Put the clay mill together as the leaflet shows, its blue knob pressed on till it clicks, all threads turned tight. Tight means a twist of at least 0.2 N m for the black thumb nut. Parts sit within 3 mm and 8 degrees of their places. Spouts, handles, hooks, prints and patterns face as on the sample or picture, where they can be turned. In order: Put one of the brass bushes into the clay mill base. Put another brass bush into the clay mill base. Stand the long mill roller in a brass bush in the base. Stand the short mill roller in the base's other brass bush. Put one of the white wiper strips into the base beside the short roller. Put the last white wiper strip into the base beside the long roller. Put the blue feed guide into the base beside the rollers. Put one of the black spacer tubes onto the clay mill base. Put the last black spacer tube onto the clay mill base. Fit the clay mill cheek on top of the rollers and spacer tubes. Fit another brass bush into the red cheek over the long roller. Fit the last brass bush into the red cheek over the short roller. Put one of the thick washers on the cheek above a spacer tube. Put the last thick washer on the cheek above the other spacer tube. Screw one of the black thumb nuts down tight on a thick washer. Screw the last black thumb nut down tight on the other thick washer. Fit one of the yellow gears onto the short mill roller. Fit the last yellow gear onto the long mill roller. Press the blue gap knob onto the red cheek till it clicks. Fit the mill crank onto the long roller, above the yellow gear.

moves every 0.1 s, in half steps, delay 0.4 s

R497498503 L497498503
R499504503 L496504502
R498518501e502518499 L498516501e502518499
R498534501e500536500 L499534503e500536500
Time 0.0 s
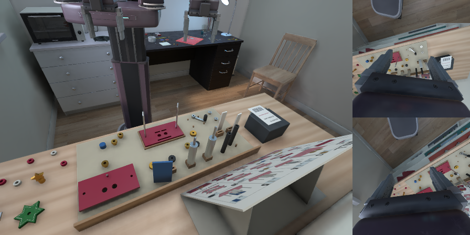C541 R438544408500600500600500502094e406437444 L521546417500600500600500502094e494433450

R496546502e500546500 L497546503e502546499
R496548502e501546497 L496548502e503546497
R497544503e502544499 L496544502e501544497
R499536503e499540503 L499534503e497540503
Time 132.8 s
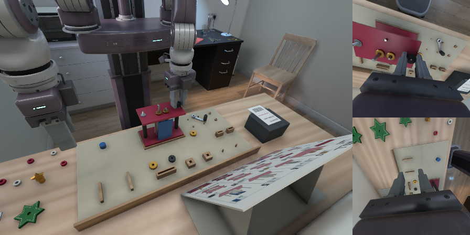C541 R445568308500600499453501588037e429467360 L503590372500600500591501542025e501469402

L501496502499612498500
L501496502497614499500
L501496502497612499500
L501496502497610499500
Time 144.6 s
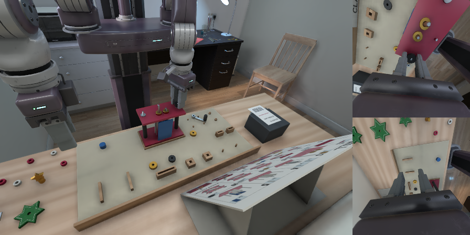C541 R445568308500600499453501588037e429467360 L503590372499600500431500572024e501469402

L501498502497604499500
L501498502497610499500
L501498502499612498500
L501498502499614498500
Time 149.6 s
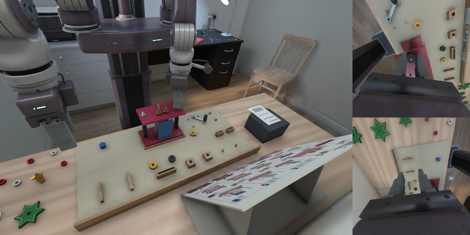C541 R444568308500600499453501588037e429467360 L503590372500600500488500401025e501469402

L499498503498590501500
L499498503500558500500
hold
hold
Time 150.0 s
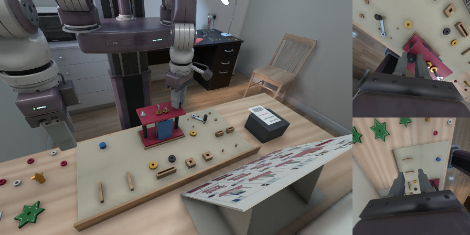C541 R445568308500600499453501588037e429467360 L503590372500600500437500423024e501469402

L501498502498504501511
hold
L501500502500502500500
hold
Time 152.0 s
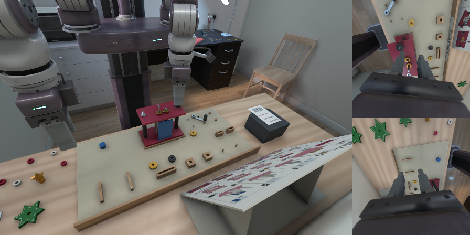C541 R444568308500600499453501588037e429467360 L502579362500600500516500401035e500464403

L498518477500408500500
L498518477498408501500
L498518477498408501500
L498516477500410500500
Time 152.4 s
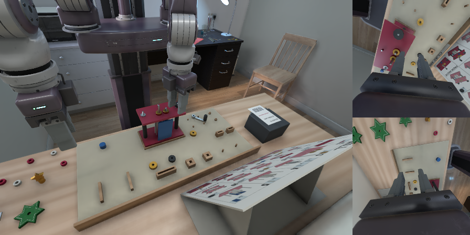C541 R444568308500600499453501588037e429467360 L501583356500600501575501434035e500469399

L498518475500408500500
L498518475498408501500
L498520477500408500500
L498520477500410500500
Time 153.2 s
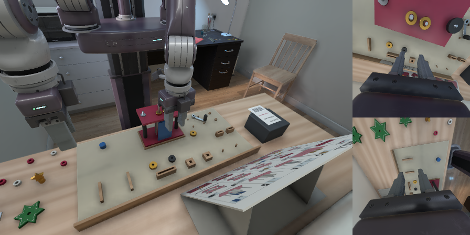C541 R444568308500600499453501588037e429467360 L500592344500600501580500560035e500481391

L498554477497414499500
L499562483498436501500
L500566491498460501500
L500554496497480499500
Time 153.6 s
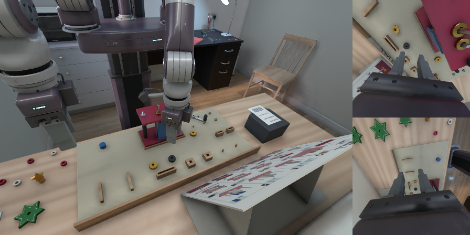C541 R444568308500600499453501588037e429467360 L500599338500600501523499597035e499490387

L500536500
L499516503
hold
hold
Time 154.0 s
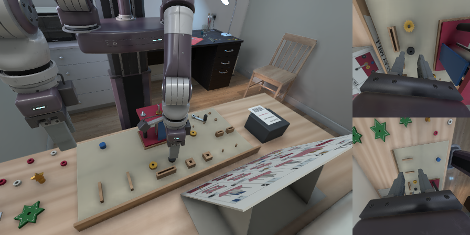C541 R444568308500600499453501588037e429467360 L499613335500600501481499598035e499503383

hold
L502504504
L502510504501500502500
L502520504
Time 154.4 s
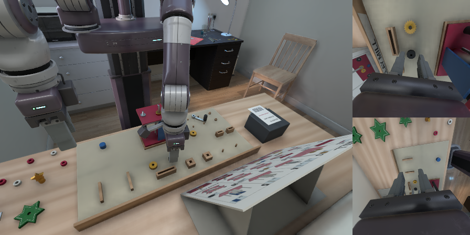C541 R444568308500600499453501588037e429467360 L499616335500600500480500598035e499508383

L501524502
L501522502
L501512502
L502506504
hold
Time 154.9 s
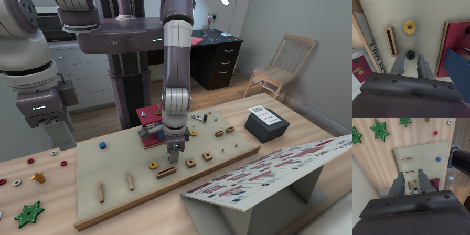C541 R444568308500600499453501588037e429467360 L499619335499600501481499598035e499511383

hold
hold
L501498502500500500465
hold
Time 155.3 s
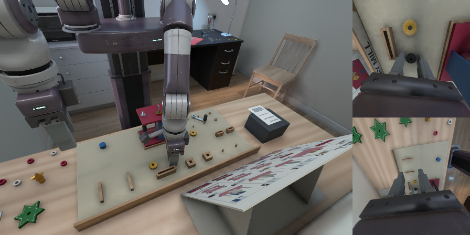C541 R444568308500600500453501588037e429467360 L499623335499600501481499598035e499514383

hold
hold
L499492503
L500482504
L500466504
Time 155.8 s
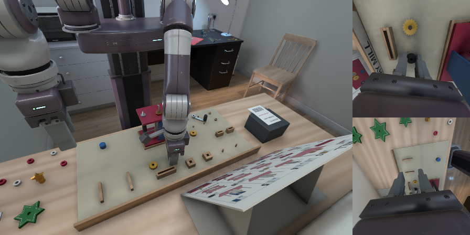C541 R444568308500600499453501588037e429467360 L500623335500600501481499598024e499514383

L502448504
L498430505500498500500
L491414510500494500500
L482404519500488500500
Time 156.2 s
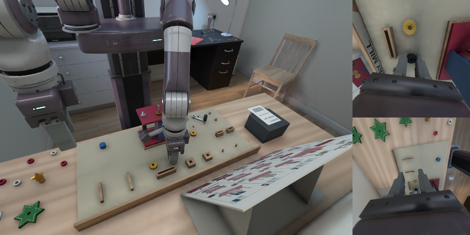C541 R444568308500600500453501588037e429467360 L499621335500600501481499598024e499513383

L473408529503480501500
L460416539503468501500
L447434549503460501500
L439448555502454499500
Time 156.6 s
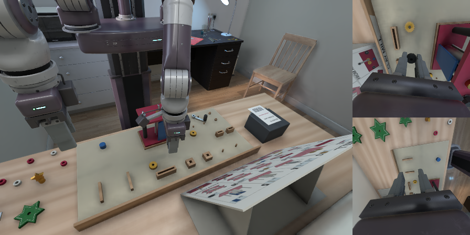C541 R444568308500600500453500588037e429467360 L498605336500600499478501597024e499499384

L433460560502448499500
L436470559501450502500
L445478553501458502500
L459488540503468501500
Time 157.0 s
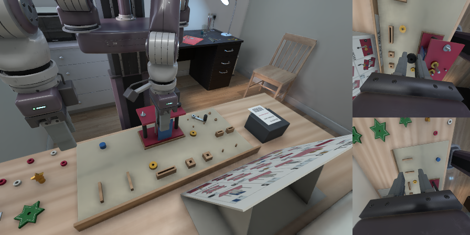C541 R444568308500600500453500588037e429467360 L489589344500600500454500589024e494481391

L473496527503478501500
L485500515501488502500
hold
hold
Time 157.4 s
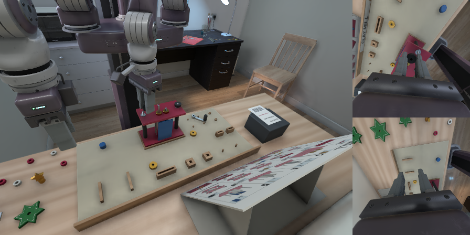C541 R444568308500600500453501588037e429467360 L476583356500600500428500569024e486471398

L502500504
hold
L501502502
L501508502
L501514502
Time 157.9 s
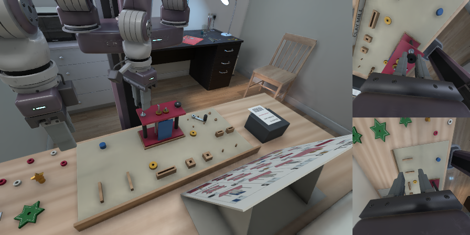C541 R444568308500600500453501588037e429467360 L473583358499600500422499563024e484470400

L501516502
L501514502
L501510502
L502508504
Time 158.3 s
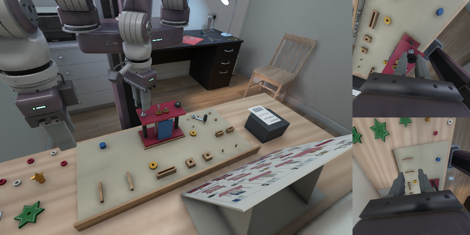C541 R444568308500600499453501588037e429467360 L473584358499600501422499563024e484471399

L502510504
L502514504
L501512502
L501506502
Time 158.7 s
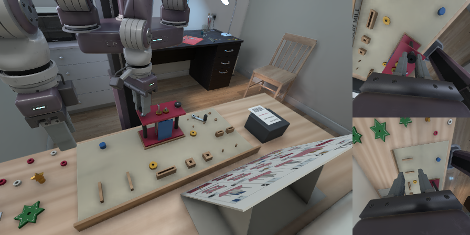C541 R444568308500600500453501588037e429467360 L473587358499600501422499563024e483473398

L501502502
hold
hold
hold
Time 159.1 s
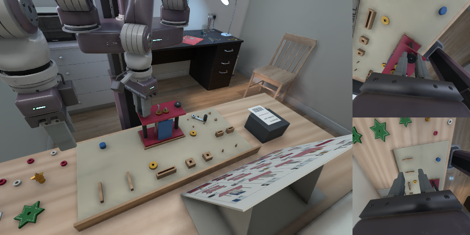C541 R444568308500600500453501588037e429467360 L473590358499600500422499563024e483475397

L501502502499520498500
L501502502499544498500
L501502502498574501500
L501502502498600501500
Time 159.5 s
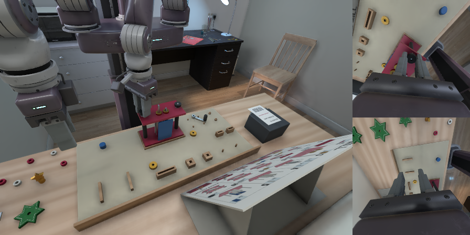C541 R444568308500600499453501588037e429467360 L473590358499600500422499563024e483475397

L502502504498612501500
L500502504498614501500
L500502504499612498500
L500502504499612498500
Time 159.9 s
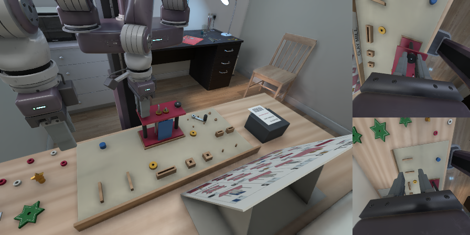C541 R444568308500600499453501588037e429467360 L473590358499600500454499589024e483475397

L500500504498614501500
L500500504498614501500
L501500506500614500500
L501500506500612500500
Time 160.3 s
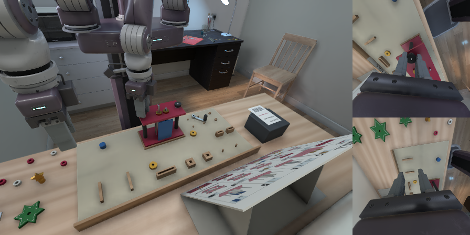C541 R444568308500600500453500588037e429467360 L473590358500600500535500594024e483475397

L501500506500614500500
L502500505500614500500
L502500505498612501500
L503500507498614501500
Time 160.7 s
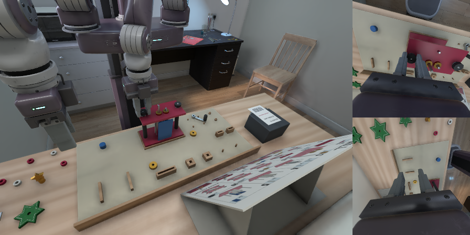C541 R444568308500600500453501588037e429467360 L473590357500600500593500537024e483475397

L503500507500614500500
L503500507499612498500
L505500507499614498500
L504500505499614498500
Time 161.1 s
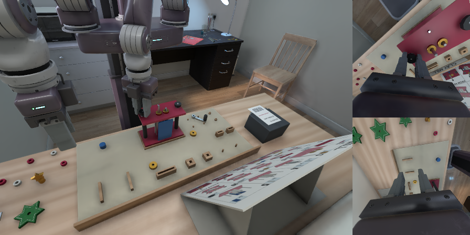C541 R444568308500600500453501588037e429467360 L473590357499600500589501455024e483475397

L504500505499612498500
L504500505499612498500
L504500505497614499500
L504500505498614501500
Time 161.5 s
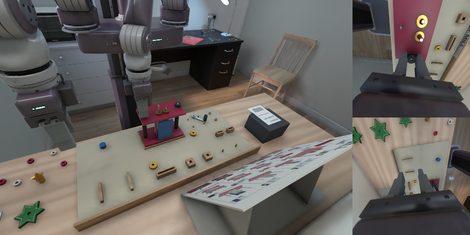C541 R444568308500600500453501588037e429467360 L473590358499600500526500404024e483475397

L503500503498614501500
L503500503497614499500
L503500503497614499500
L503500503498604501500
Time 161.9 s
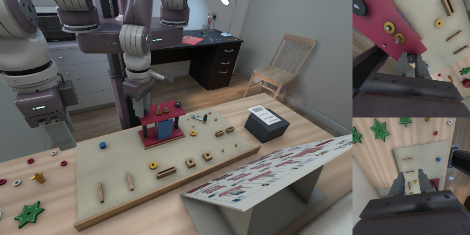C541 R444568308500600499453501588037e429467360 L473590358499600501446500416024e483475397

L503500503498566501500
L503500503498526501500
hold
hold
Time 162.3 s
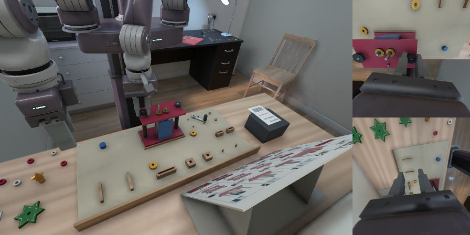C541 R444568308500600499453501588037e429467360 L473590358500600501402500483024e483475397

L503500501500474500510
L503500501500446500508
L503500503500418500500
L500498504500398500500
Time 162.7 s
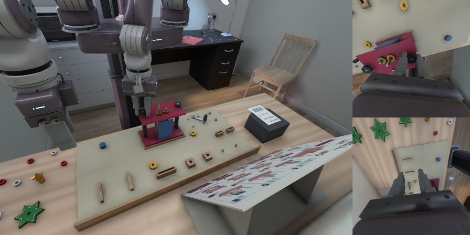C541 R444568308500600499453501588037e429467360 L473590358499600500400499503024e483475397

L499496503500390500500
L499496503500388500500
L502498504500388500500
L502500504500388500500
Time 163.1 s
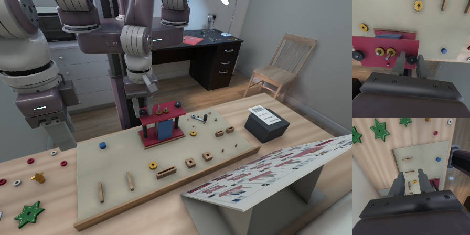C541 R445568308500600500453500588037e429467360 L474591358499600500409500458032e483476397

L501498502500388500500
L501498502501388502500
L501498502501388502500
L502498504502388499500
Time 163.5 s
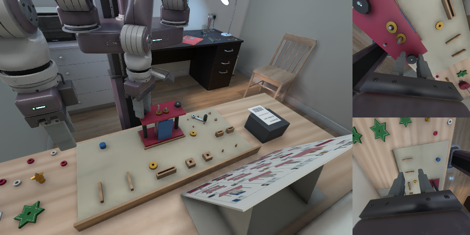C541 R444568308500600499453501588037e429467360 L474590358500600500471500404032e483475397

L500498504502390499500
L499500503500388500500
L501500502500388500500
L502498504500388500500
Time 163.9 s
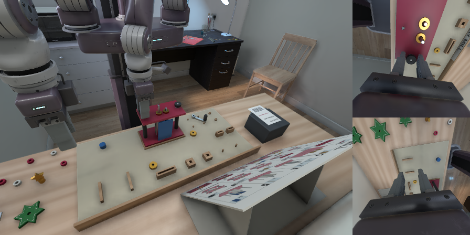C541 R444568308500600500453501588037e429467360 L474590358499600500552500414032e483475397

L502498504501388502500
L501498502501388502500
L501498502500388500500
L502498504500390500500
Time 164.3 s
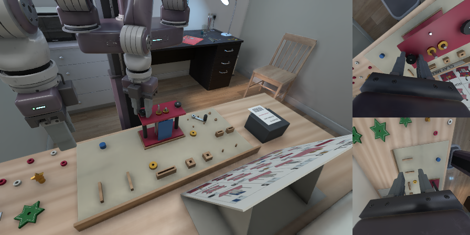C541 R444568308500600500453501588037e429467360 L473590358500600500598500481032e483475397

L500498504500388500500
L501498502500388500500
L501498502500386500500
L502498504500388500500
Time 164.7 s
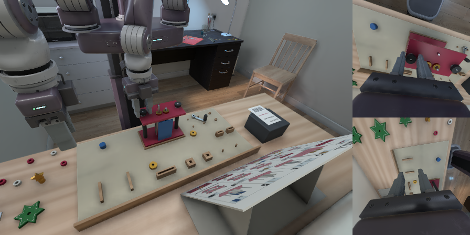C541 R444568308500600500453501588037e429467360 L473590358500600500580500560032e483475397

L502498504500388500500
L501498502500396500500
L499498503500434500500
L499498503500476500500
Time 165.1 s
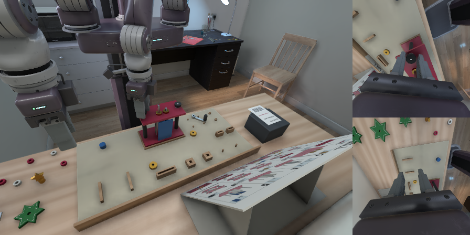C541 R444568308500600499453501588037e429467360 L473590358500600500508500600032e483475397

hold
hold
L502500504498528501468
L502500504498558501500
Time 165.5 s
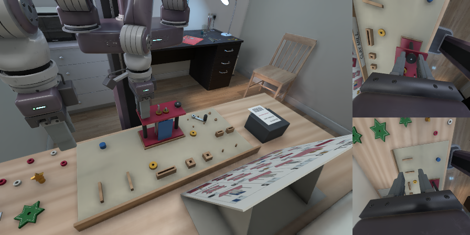C541 R444568308500600500453501588037e429467360 L473590358500600500450499587032e483475397

L502498504500584500500
L502498504500600500500
L502498504500608500500
L502498504500614500500
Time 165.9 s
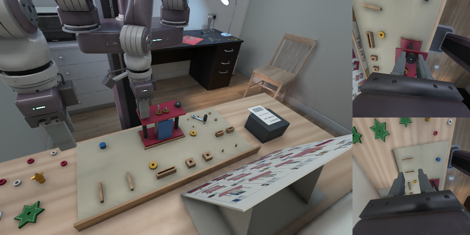C541 R444568308500600500453501588037e429467360 L473590358500600500463500593024e483475397

L502498504500614500500
L502498504498612501500
L502498504498612501500
L502498505498610501500
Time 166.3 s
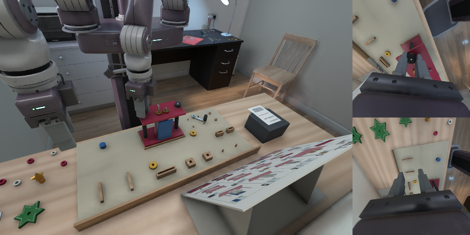C541 R444568308500600500453501588037e429467360 L473590358499600500536500593024e483475397

L502498505498612501500
L502498505500614500500
L502498505500612500500
L502498505500612500500
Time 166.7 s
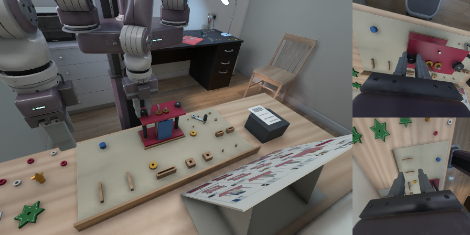C541 R444568308500600500453501588037e429467360 L473590358499600500593500536024e483476397

L502496505499612498500
L504496505498612501500
L504496505498612501500
L504496505499612498500
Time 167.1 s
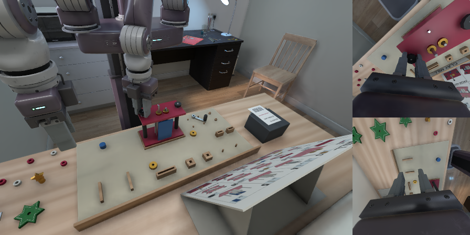C541 R444568308500600500453501588037e429467360 L473590358499600500589501454024e483476397

L504496505499612498500
L504496505497612499500
L503496503497612499500
L503496503497614499500
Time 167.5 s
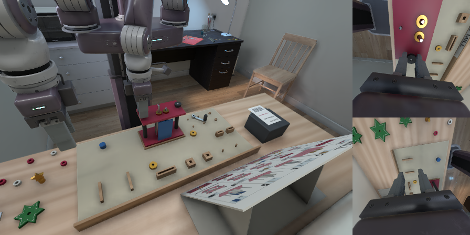C541 R444568308500600500453501588037e429467360 L473591358499600500525501403024e483475397

L503496503497614499500
L503496503498612501500
L503496503498610501500
L503496503498606501500
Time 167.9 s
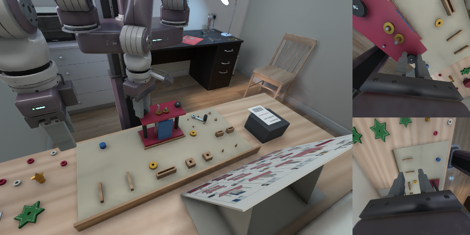C541 R444568308500600500453501588037e429467360 L473591358499600501446500416024e483476397

L503496503498566501500
hold
L503496501498504501500
hold
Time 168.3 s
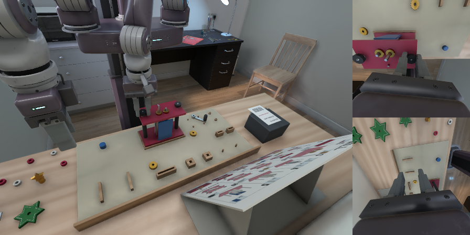C541 R444568308500600500453501588037e429467360 L473591358499600501401500484024e483476397

hold
L503496501500470500510
L503496503500440500508
L503496501498414501500
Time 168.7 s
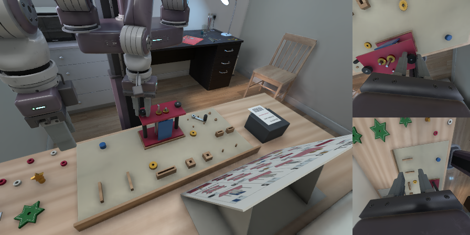C541 R444568308500600500453501588037e429467360 L473591358500600501400500504024e483476397

L501498502500398500500
L499498503500390500500
L499498503500388500500
L501498502500388500500
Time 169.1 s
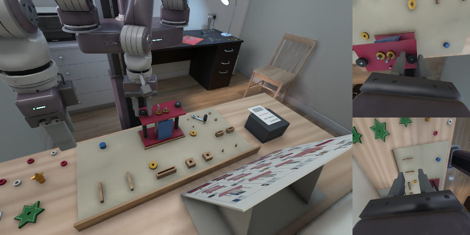C541 R445568308500600499453501588037e429467360 L474590358499600501403500475032e483476397

L502498504502388499500
L502498504502388499500
L501498502500388500500
L501498502500390500500
